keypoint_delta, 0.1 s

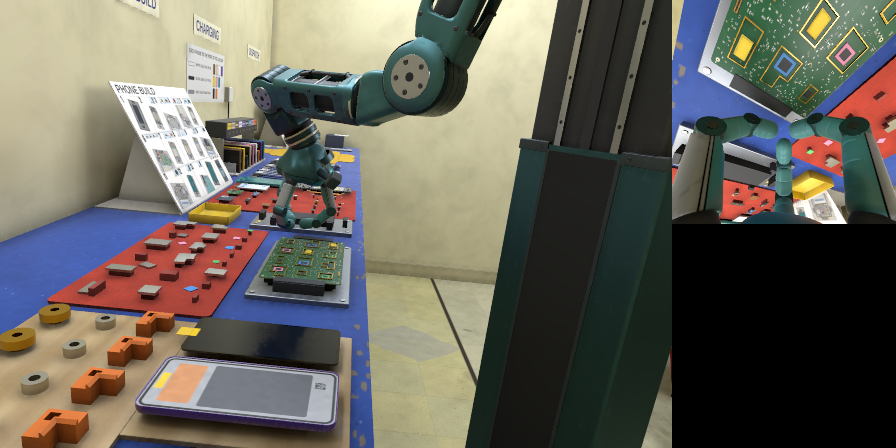R -58 224 811, -13 99 9, -99 -12 -8, 15, tips 0 -17 136, 14 8 136, -13 7 136. Base. Camera 262, 2 25 97, 100 -9 0

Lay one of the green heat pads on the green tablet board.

R481504514480498501492494522t500500499i499500499m501499499 B500500500
